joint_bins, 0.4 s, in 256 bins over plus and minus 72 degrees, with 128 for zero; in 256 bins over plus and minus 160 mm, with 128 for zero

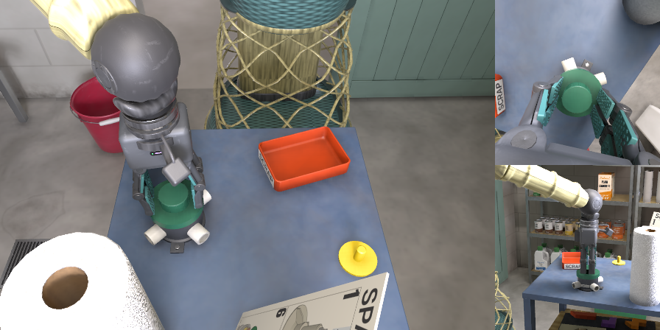R joints 124 42 45 105 111 66 40, 738 -244 83, 0 1 -100, 15 -99 -1, 57. Torso joints 416. Camera 1082 -141 555, -64 1 -77, 3 100 0

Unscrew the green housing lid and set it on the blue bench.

134 122 118 128 135 122 206 129 128
